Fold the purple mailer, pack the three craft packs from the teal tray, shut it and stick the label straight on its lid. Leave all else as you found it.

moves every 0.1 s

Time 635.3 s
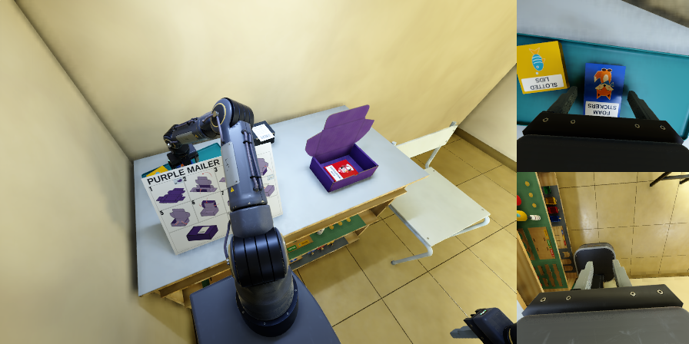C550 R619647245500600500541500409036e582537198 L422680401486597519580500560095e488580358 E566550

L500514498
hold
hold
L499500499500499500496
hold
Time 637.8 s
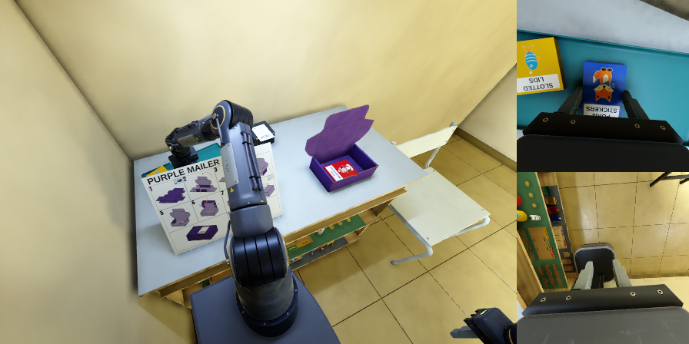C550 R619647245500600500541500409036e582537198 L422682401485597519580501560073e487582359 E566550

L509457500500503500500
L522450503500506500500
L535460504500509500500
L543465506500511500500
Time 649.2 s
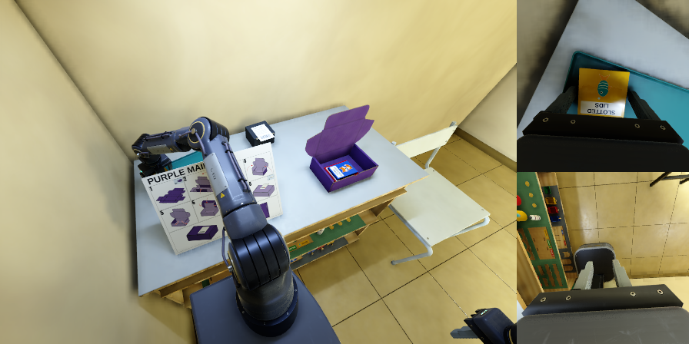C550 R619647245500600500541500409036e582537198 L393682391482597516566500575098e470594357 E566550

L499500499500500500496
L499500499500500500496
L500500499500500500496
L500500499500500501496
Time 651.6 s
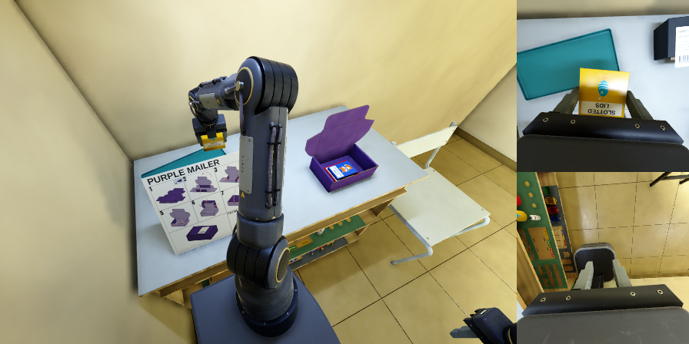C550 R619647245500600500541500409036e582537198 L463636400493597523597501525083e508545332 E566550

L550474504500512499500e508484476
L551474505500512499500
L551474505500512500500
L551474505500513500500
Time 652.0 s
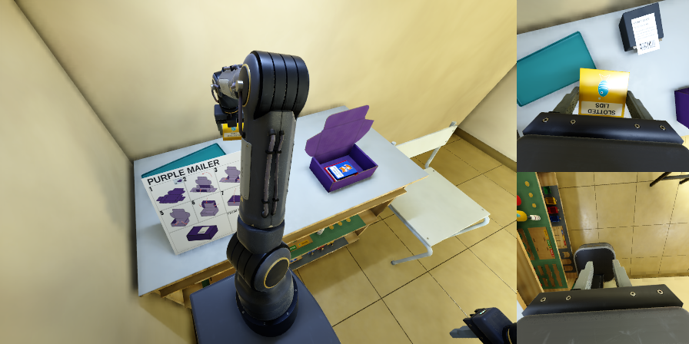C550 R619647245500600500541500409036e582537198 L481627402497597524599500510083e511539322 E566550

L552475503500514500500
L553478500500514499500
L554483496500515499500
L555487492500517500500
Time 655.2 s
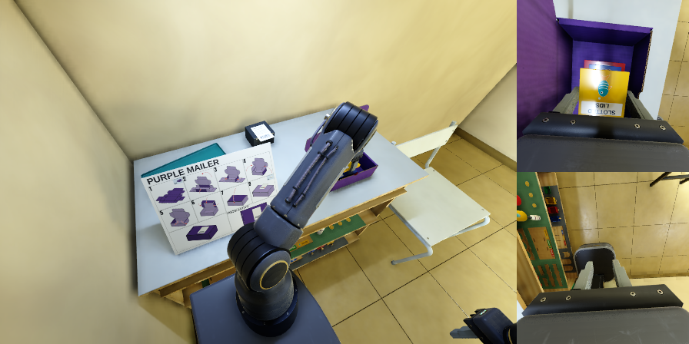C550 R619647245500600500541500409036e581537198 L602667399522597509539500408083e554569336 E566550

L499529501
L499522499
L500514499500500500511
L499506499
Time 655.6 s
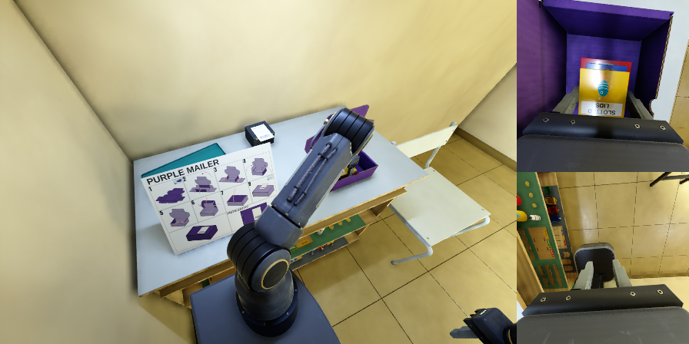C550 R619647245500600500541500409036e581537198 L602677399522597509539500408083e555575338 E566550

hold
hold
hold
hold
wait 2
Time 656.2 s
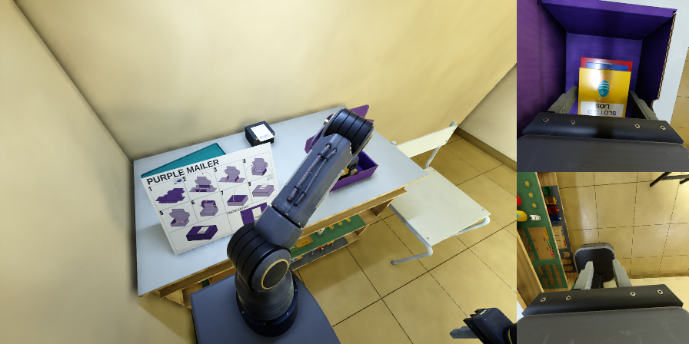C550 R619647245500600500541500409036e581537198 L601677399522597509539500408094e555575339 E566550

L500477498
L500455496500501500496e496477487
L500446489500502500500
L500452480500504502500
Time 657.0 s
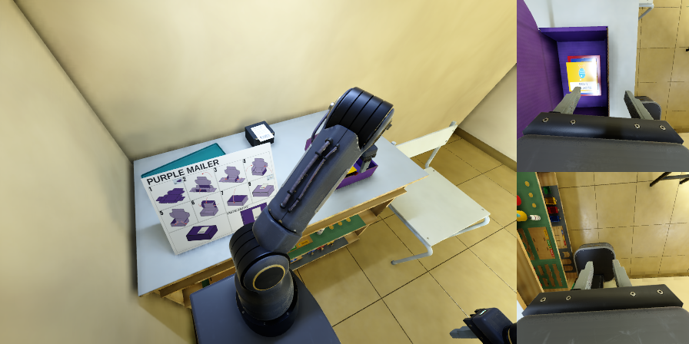C550 R619647245500600500541500409036e581537198 L602649381518598506526501404082e550554323 E566550

L500477450500510505496
L500477450499511505500
L500477451499511505496
L500477452499511505500e490484475
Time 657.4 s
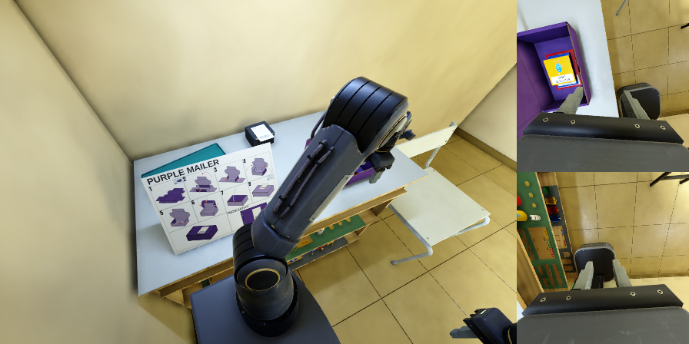C550 R619647245500600500541500409036e582537198 L603640361512599503511502401074e544545312 E566550

L500477449499511505496e490485475
L500478450499510505500e489487478
L500477450499511504496e488489480
L500477451499511504500
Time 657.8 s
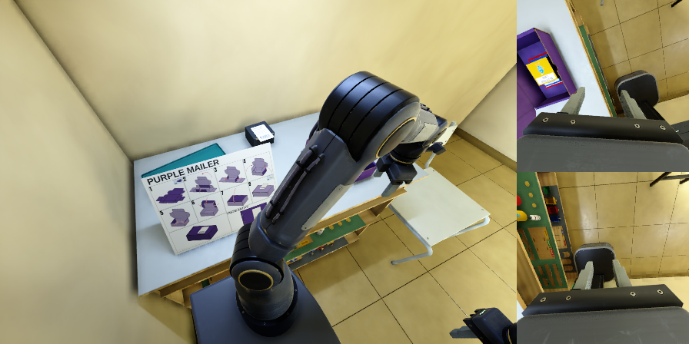C550 R619647245500600500541500409036e582537198 L603631343506600501497501400066e539539302 E566550

L500477450499511505496
L501478453499510505500
L500486472500506503496
L499495489
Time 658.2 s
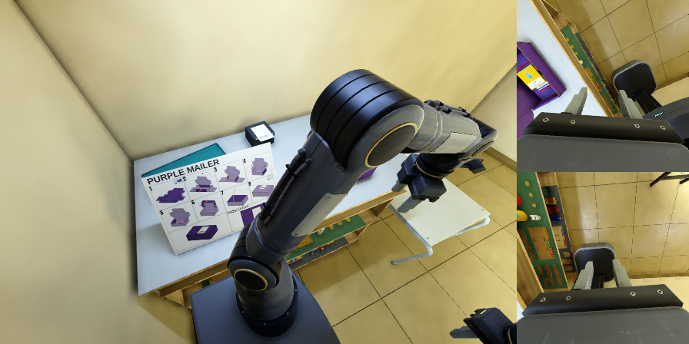C550 R619647245500600500541501409036e582537198 L603622323500600500481500402058e535536296 E566550

L499500499499500500496
L499500500499500500500
L499499500500500500496
E493500
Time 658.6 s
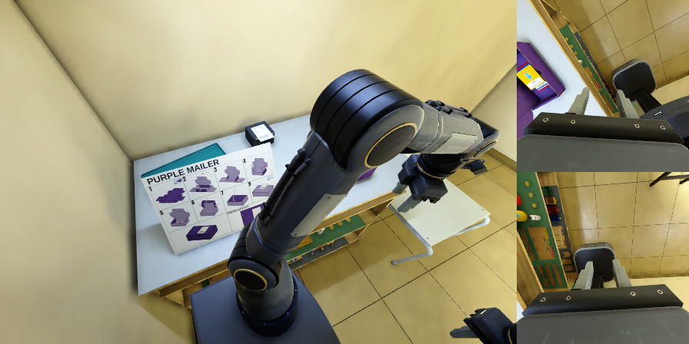C550 R619647245500600500541500409036e582537198 L603622322500600499481499402050e535536296 E566550

L499499500500500500496 E472500
E441500
L499500499500500500496 E408500
E379500
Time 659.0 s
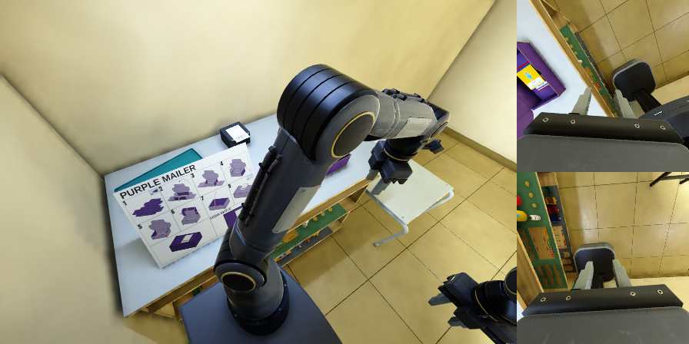C550 R615647261500600500554501416036e585537209 L589622335500600499495499400042e525536300 E558550

L499499499500500500496 E360500
E352500
E356500
E374500
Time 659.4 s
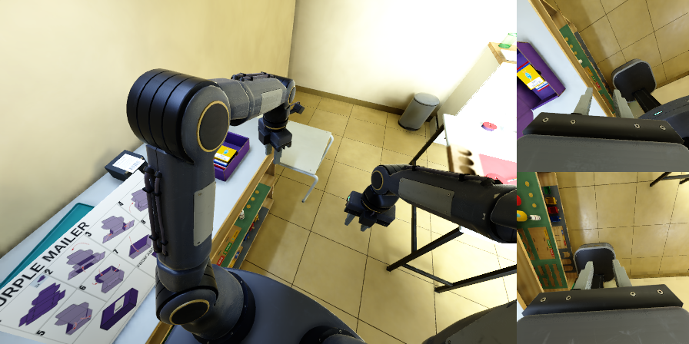C550 R573647321500600500594501466036e580537261 L507622364500600499557499418038e477536296 E520550

E402500
E437500
hold
L500500499
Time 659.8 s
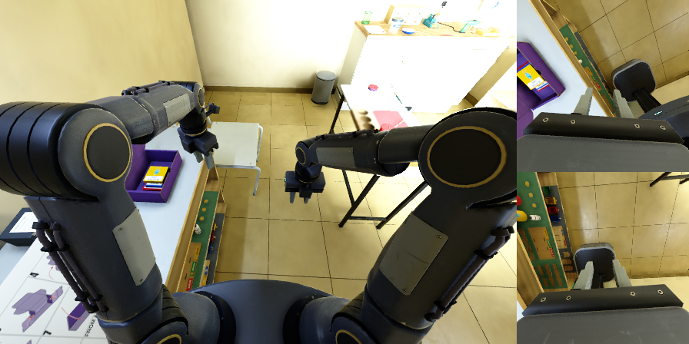C550 R538647338499600500600501499036e565537284 L461622356500600499581499442038e456536283 E501550

hold
hold
L500499499
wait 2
B501499503
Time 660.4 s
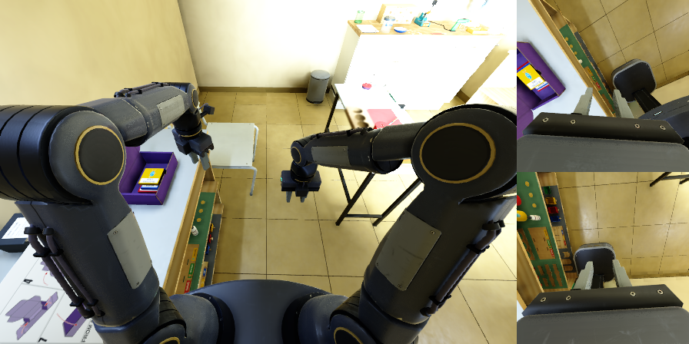C550 R536647338499600500600501501036e564537285 L459622355500600499582499443038e455536282 E500550

B503495508
B507491515
B510487522
B513484529
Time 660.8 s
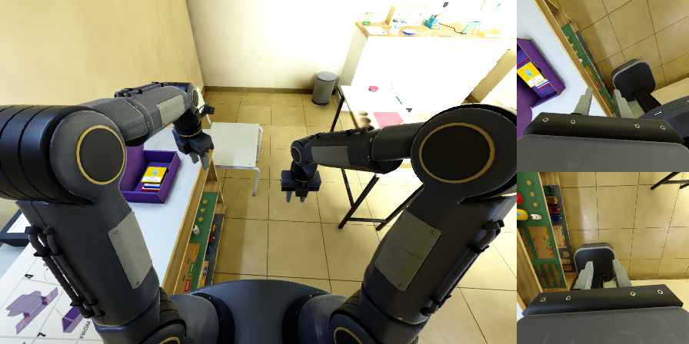C550 R536647338500600500600500501036e564537285 L459622356500600499582499443038e456536283 E500550

B516480535
B520477542
B522474548
B525470555
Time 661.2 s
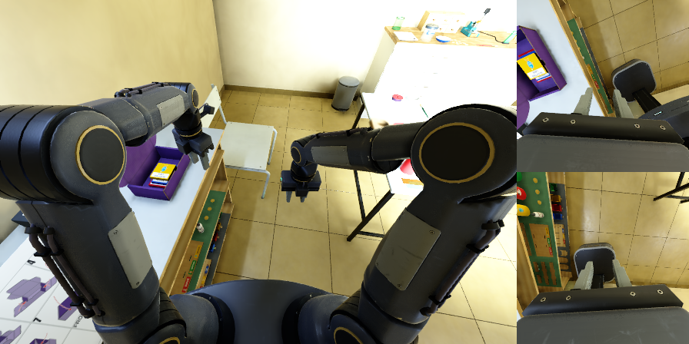C550 R536647338500600500600500501036e564537285 L459622356500600499582499443038e456536283 E500550

B528467559
B530464563
B532462568
B534461572
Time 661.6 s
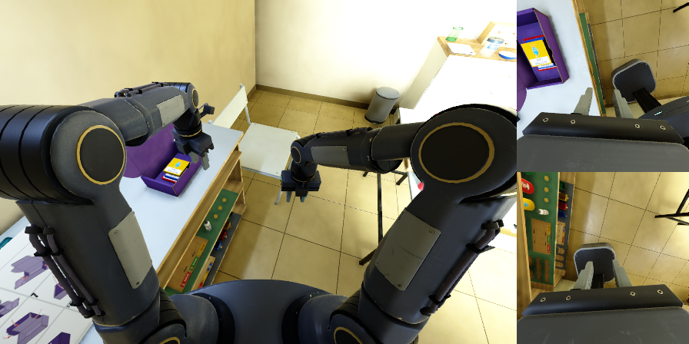C550 R536647338499600500600501501036e564537285 L459622356500600499582499443038e455536283 E500550

B538458579
B539456581
B539456581
B541454585
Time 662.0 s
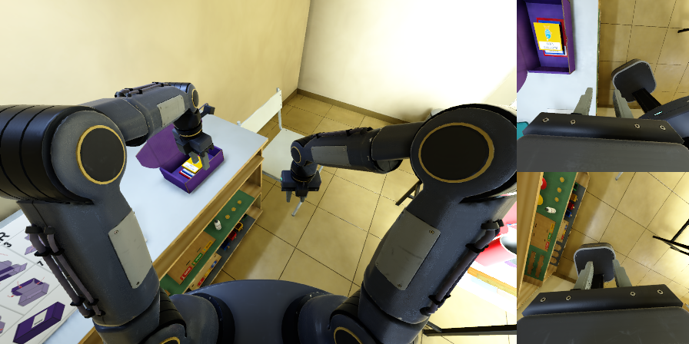C550 R536647338499600500600501501036e564537285 L459622356500600499582499443038e455536283 E500550

B541454585
B542452588
B542453587
B543453588
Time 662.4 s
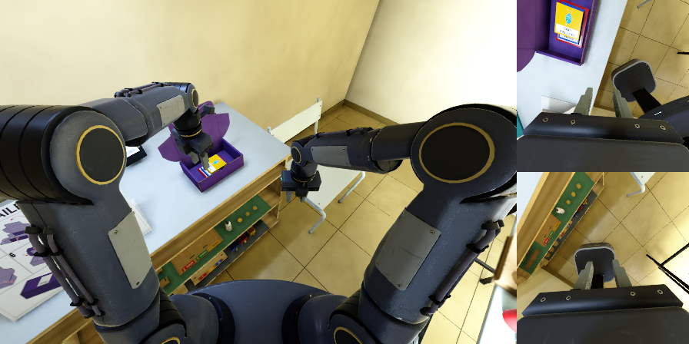C550 R536647338499600500600501501036e564537286 L459622356500600499582499443038e455536283 E500550

B542454586
B541454585
B540455583
B538457580
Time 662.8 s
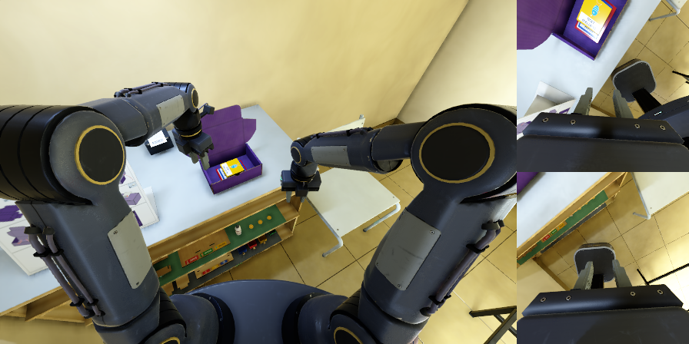C550 R536647338499600500600501501036e564537285 L459622355500600499582499443038e455536282 E500550

B536458577
B535460573
B532463568
B530465564
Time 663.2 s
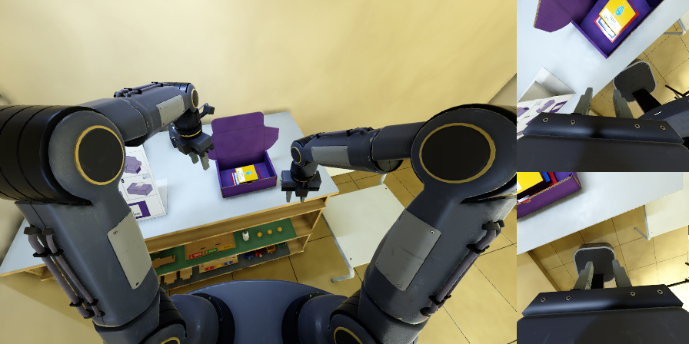C550 R536647338499600500600501501036e563537285 L459622355500600499582499443038e455536282 E500550

B528467560
B526469555
B522473548
B519477542
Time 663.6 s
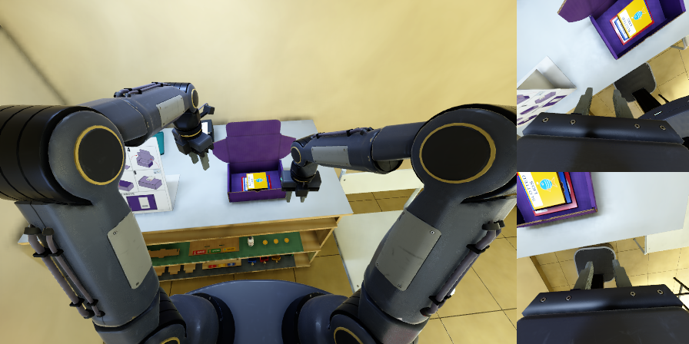C550 R536647338499600500600501501036e563537285 L459622355500600499582499443038e455536282 E500550

B517480536
B513484528
B510487522
B507492515
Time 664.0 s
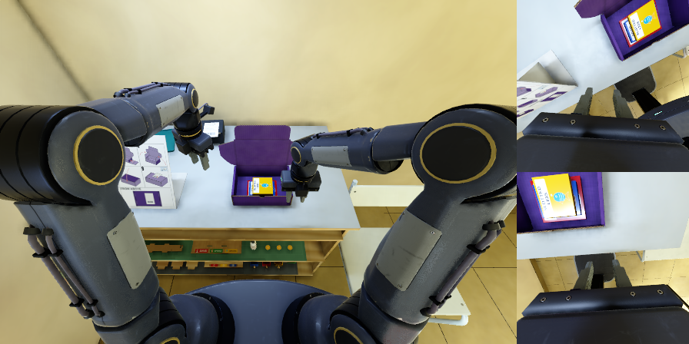C550 R536647338499600500600501501036e564537285 L459622355500600499582499443038e455536282 E500550

B504496509
hold
hold
hold
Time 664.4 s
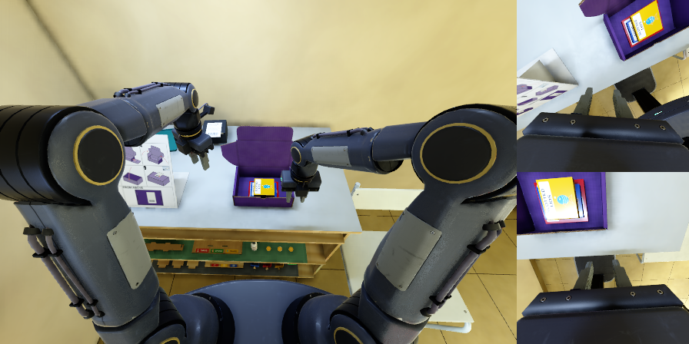C550 R536647338500600500600500501036e564537285 L459622355500600499582499443038e455536282 E500550

hold
hold
R507493508502493502500 L502500504500504500500
R513486517505486505500 L504501509500508500500
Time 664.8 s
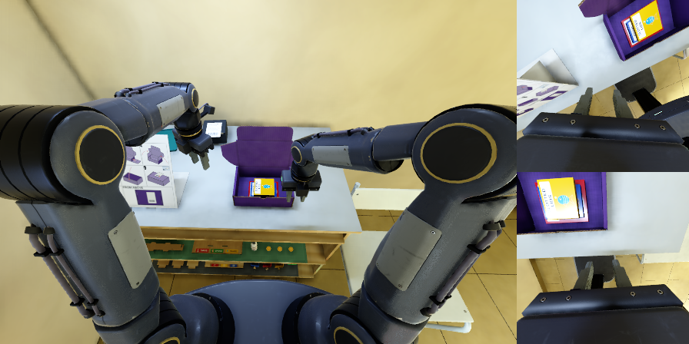C550 R537646339499600501600501505036e565537285 L460622356500600499581499441038e456536283 E500550

R516483522506483506500 L505502511500509500500
R516483521506483506500 L505501511500509500500
R515483520506483505500 L504501511500509500500
R515484520506484505500 L504501512500509500500
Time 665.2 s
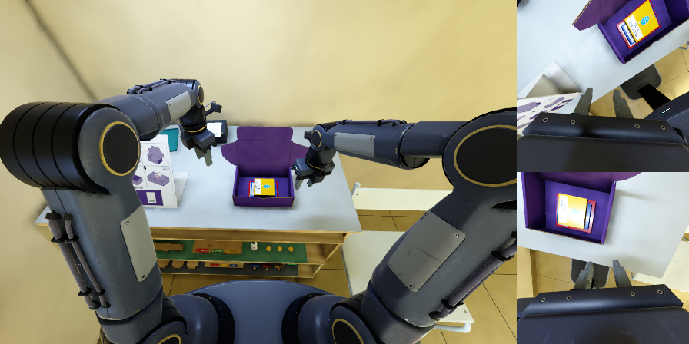C550 R544639349489599508595508530036e573537283 L461623361500600499572499431038e457538288 E500550

R515484521506484506500 L504502512500510499500
R516483521506483506500 L504501511500510499500
R516483521506483505500 L504501511500509500500
R515483520505483505500 L504501511501509500500
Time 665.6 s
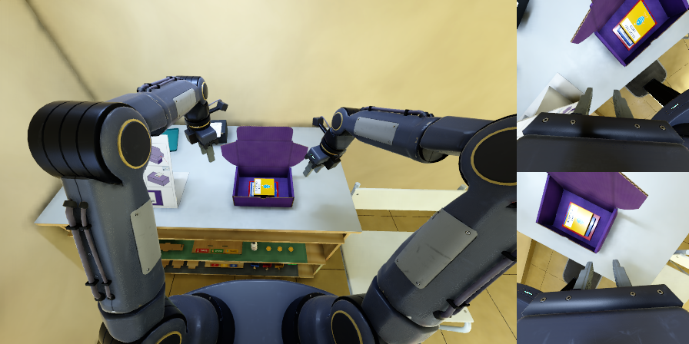C550 R550633357479597512586512550036e579539283 L463623366501600498563498422038e458541293 E500550

R515483520505483506500 L504502512501509500500
R515483520506483506500 L504501512500509500500
R515483519506483505500 L504501511500509500500
R515483519506483505500 L505501511500510500500
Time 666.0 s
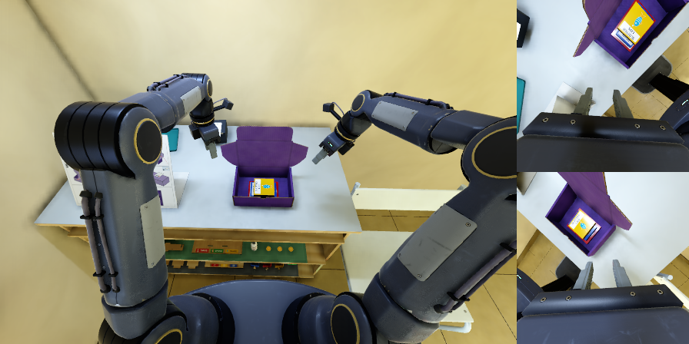C550 R556626366468594513570514570036e584543286 L465624371500600498552498415038e459544297 E500550

R515483520506483506500 L504502511500510500500
R514484520506483506500 L504502511500509499500
R515483520506483506500 L504501512500509499500
R515483519506483506500 L503501512500509500500
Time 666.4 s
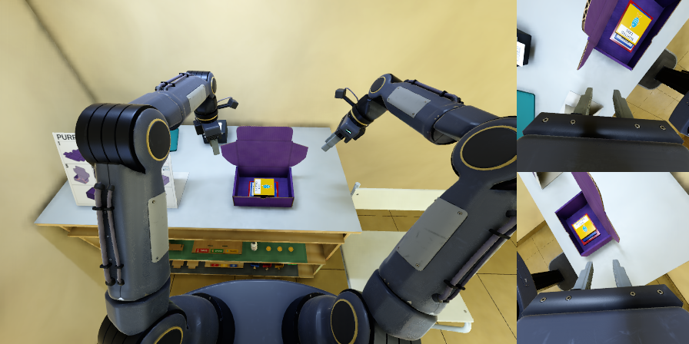C550 R563618376456589510545512588036e589548293 L467625377501600498538498407038e459548302 E500550

R515483518506483506500 L504501511500510500500
R515483518506484505500 L504501511501510500500
R514483519506484505500 L504502511501509500500
R511487519506483506500 L504502511500509500500
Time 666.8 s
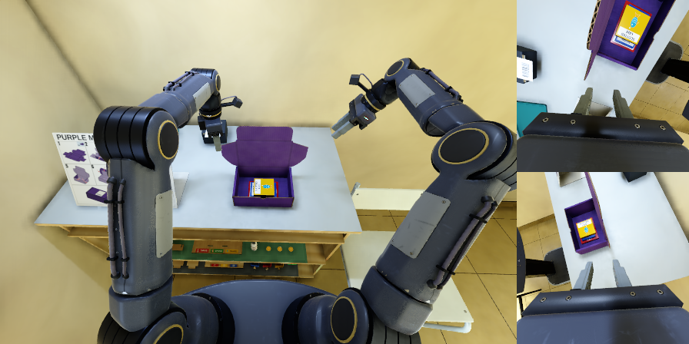C550 R569612383448585507525508597036e591558303 L469626382500600498526498403038e460552307 E500550

R504503517505484505500 L503501511500509500500
R494520515504486505500 L503501512500510499500
R482535509503492503500 L504501511500510499500
R476542502 L504501511500509500500
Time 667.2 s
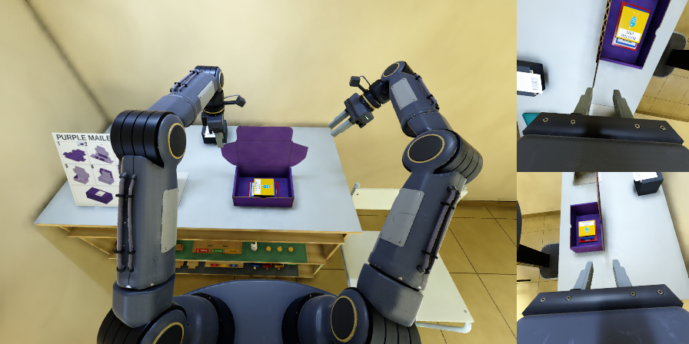C551 R568618390441581500502502600036e591570312 L471627388500600498510498401038e461557311 E500550

R473546498 L504501511500509500500
R475544498500500500500 L504502510500509500500
R483529499 L502501507
hold
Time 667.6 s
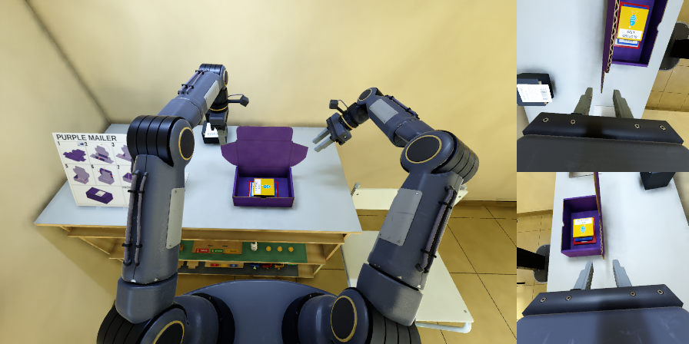C551 R559635390440580499502502600036e591571313 L472628392500600497499497400038e462562316 E500550

L499499498
hold
hold
hold
R499500500 L498500498
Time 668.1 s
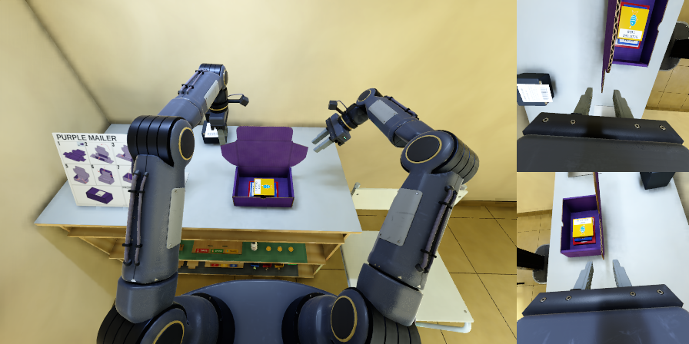C550 R559635390441580500502501600036e591571313 L472627392500600498499498400038e462562316 E500550

R498499500
L498500498
R499499499
hold
hold
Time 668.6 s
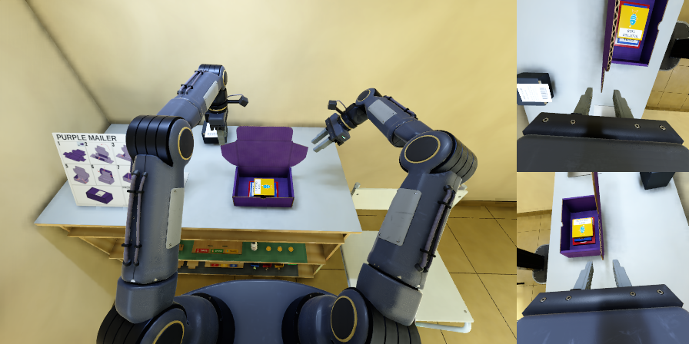C550 R559635391441580500502501600036e591571314 L472628392500600498499498400038e462562316 E500550

R492509498500500500486 L499511499500501500484
R485518498 L499523500
R481523499 L499530500
R483521499 L500527499
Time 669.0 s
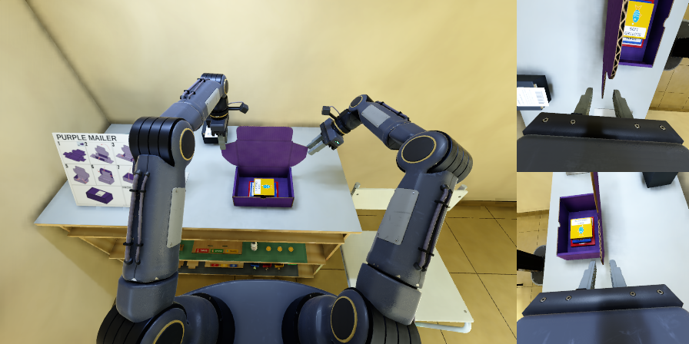C550 R555640391440580500502502600025e590573315 L472634393500600497498497400037e462564317 E500550

R489513498 L500516498
hold
L499499498
R500499499500501500478 L499499498501500500478
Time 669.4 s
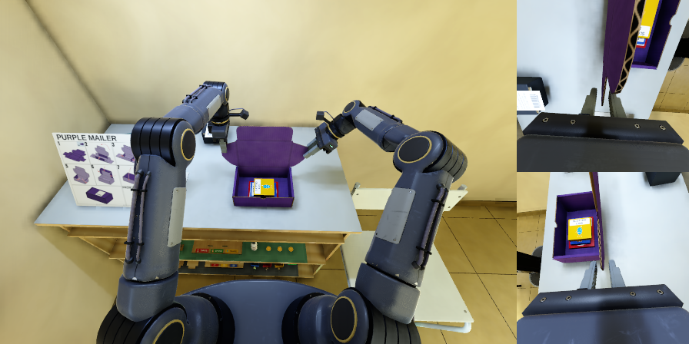C550 R551645391440580500502502600022e590573316 L472640392500600497498497400022e462564318 E500550

hold
hold
hold
hold
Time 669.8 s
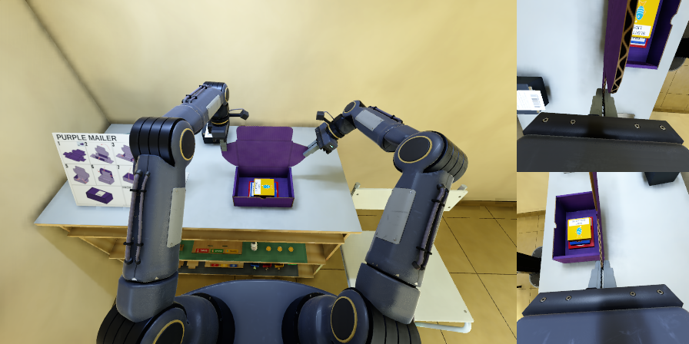C550 R551645391440580500503502600003e590573316 L472640392500600498498498400002e461564317 E500550

hold
hold
hold
R499499495501507499500 L500499495500493500500e505499499
R499499491501515499500 L500499492500485500500
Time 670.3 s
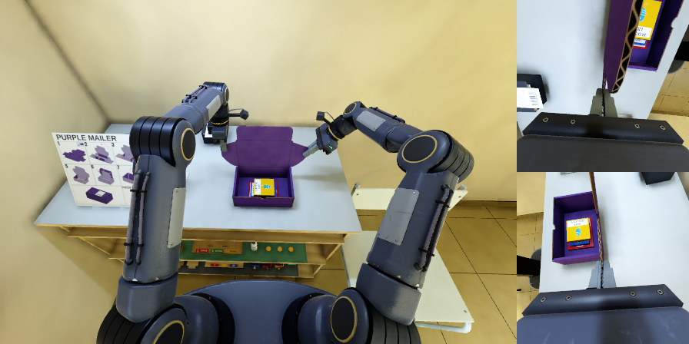C551 R551645390441580505510501600002e590572314 L472640391500600498505498400002e462563316 E500550

R498499489501518499500 L501499489501482500500
R497499490501518499500 L501499490501482500500
R497499490501518500500 L501499490501482500500
R496499490501518500500 L502499491501481500500
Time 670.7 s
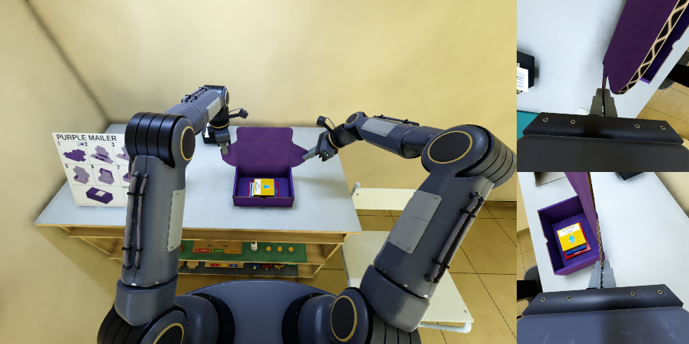C550 R550645386444580521536500593002e593562305 L472640388500600500531500405002e464559313 E500550

R496499491501518500500 L503499491500481500500
R495500491501518500500 L503499491500481499500
R494499491501518500500 L503499490501482499500
R494500491501518500500 L504499490501482499500
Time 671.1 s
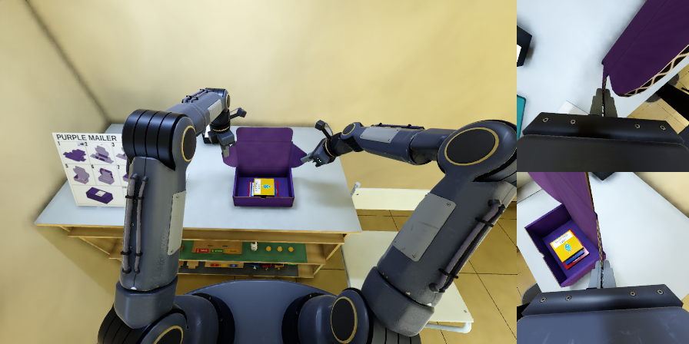C550 R549645383452580537560499580002e591554299 L474640384500600502556501417002e466556310 E500550

R494500490502518500500 L505500490502482499500
R494501491502518500500 L505500491502482499500
R493500491503518500500 L505500491503482499500
R492501492503517500500 L505501491503482499500
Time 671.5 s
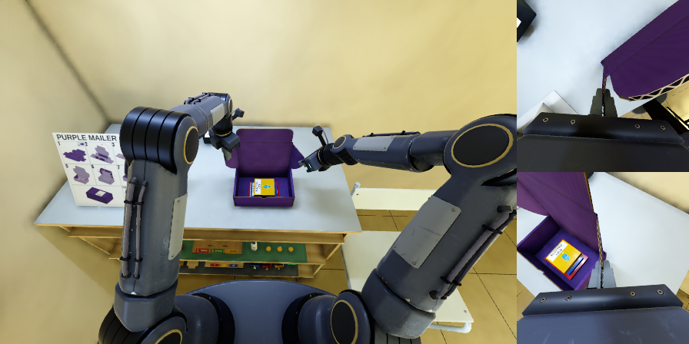C550 R546646379463578551579496561002e587548294 L476641381500600506576504435002e468552306 E500550

R492501492503517501500 L506500491503482498500e511495491
R492501492502517501500 L506501492503482498500e511496492
R492501493503517501500 L507501492503482498500
R491501494503518502500 L507501492503482498500
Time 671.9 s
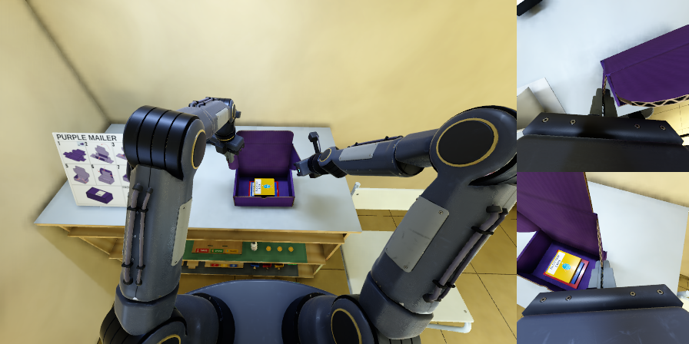C550 R544646377475575561591496542002e578544292 L478641378500600509589504454002e472550302 E500550

R491502494504517502500 L507502492504483497500
R491503493505517502500 L507502492506483497500
R492503493506516502500e483501507 L507503492506484497500
R492503494506516503500e484503510 L507503492506484496500
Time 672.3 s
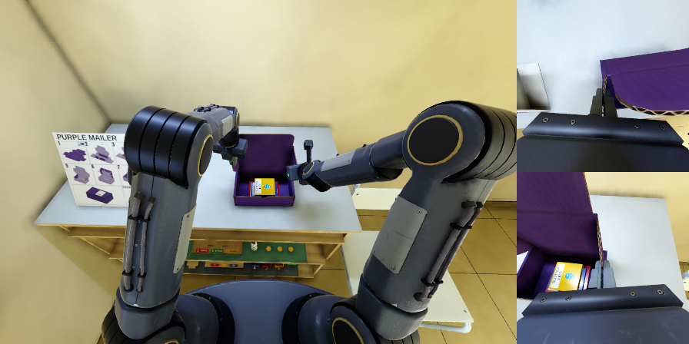C550 R540648375490569571598497517002e568542294 L482642376500599517598504478002e476547297 E500550

R492504495507516503500e485505512 L506504492507484496500
R492505494508515503500 L506505491509485496500
R494508492511513503500 L506507490511487496500
R495509491513510502500 L505509489514490496500
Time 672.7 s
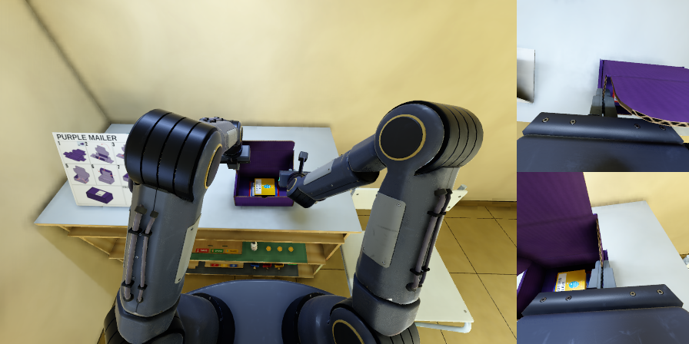C550 R537650372504557582600502494002e562546300 L485645372500595531600499502002e481544291 E500550

R498511491516505501500 L502512488516495497500
R499512492517502500500 L500513488517499498500
R499513493518501499500 L500515488518500499500
R499514494517500499500 L499515489518500499500
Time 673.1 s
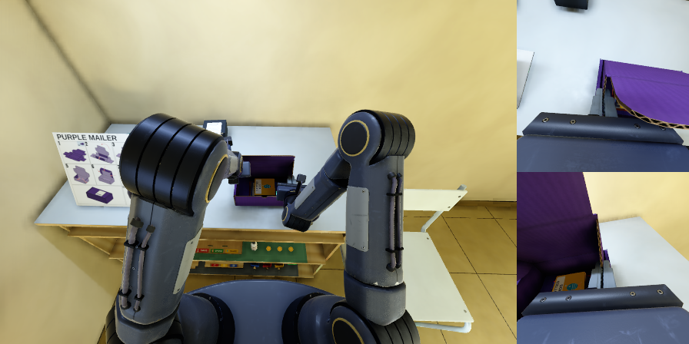C550 R537656369506534594600505492002e555558314 L485651368500583555600496505002e483542285 E500550

R501514494517498497500 L498516489517503501500
R503513494515497496500 L498514491515505502500
R502507496509498496500 L498509494509504502500
R501502498503499498500
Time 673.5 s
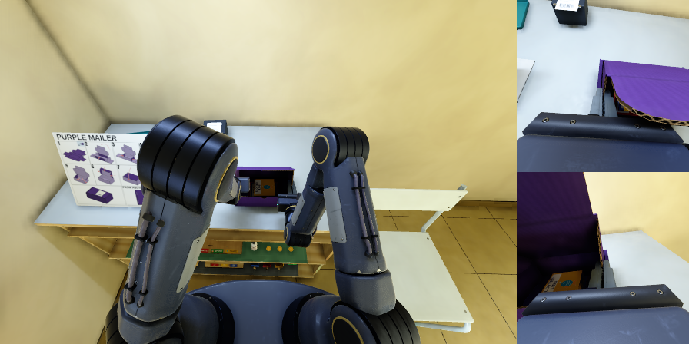C550 R537660367503517598600502497002e548575324 L484656365501572569600499500002e486544287 E500550

L500501498500500499500
hold
R500500500500501500500
hold
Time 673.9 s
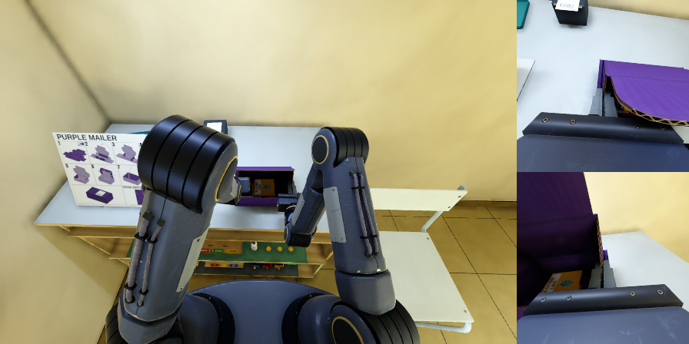C550 R537660367503517599600502497002e548575325 L484656365501572570600499500002e486544287 E500550

hold
L500500499499501500518
hold
hold
hold
